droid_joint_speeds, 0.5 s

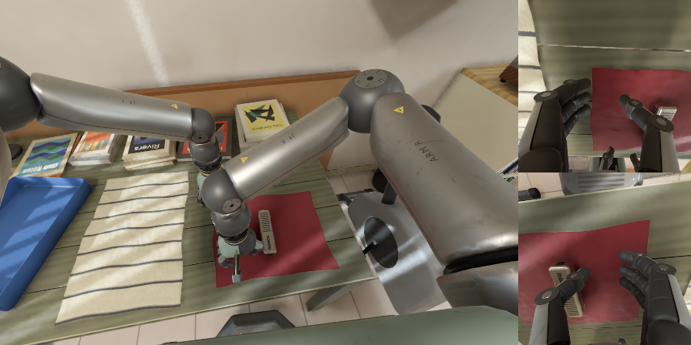R joints 95 2 -111 117 -70 -5 111, 349 14 59, 1 -1 -100, -4 100 -1, 43, tips 0 -31 145, 23 29 147, 0 29 147, -23 29 146. L joints 106 16 -125 98 -57 10 -99, 534 78 75, 1 0 -100, 2 -100 0, 42, tips 0 31 145, 23 -29 147, 0 -29 147, -23 -29 147. Torso joints 682. Base. Camera 147 -21 664, 63 -6 -77, -10 -99 -1

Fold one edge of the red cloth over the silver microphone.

[-0.06, -0.29, 0.05, -0.05, -0.06, -0.02, 0.25, 0.68, 0.000, 0.002, 0.000, 0.000, 0.000, 0.000, 0.000, 0.000, 0.000, 0.000, 0.000, 0.000, -0.07, -0.06, 0.00, -0.08, 0.03, -0.01, 0.01, 0.67, 0.000, 0.000, 0.000, 0.000, 0.000, 0.000, 0.000, 0.000, 0.000, 0.000, 0.000, 0.000, -0.004, 0.000, 0.000, 0.000]
